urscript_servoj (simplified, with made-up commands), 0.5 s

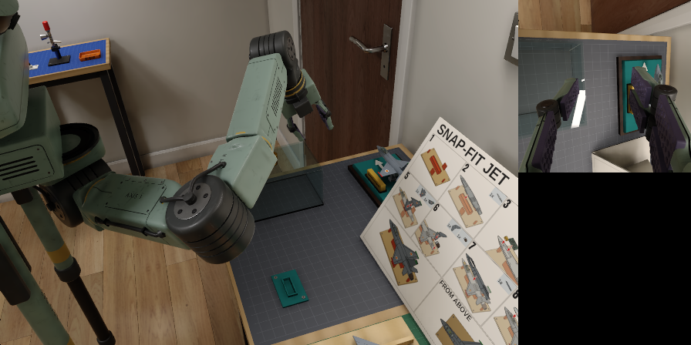R joints 64 102 -69 116 -82 78 -27, 728 31 181, 41 22 -88, 91 -14 39, 56. Torso joints 596. Base. Camera 338 -758 715, 24 76 -60, 93 -37 -9
servoj([1.1135, 1.7884, -1.1985, 2.0271, -1.4362, 1.3641, -0.4798])
rq_move(136)
set_torso([0.596])
set_base([0.000, 0.000, 0.0000])

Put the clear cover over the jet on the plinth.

servoj([1.2361, 1.5868, -1.0850, 2.0395, -1.0203, 1.4743, -0.5467])
set_base([0.000, 0.000, -0.0004])
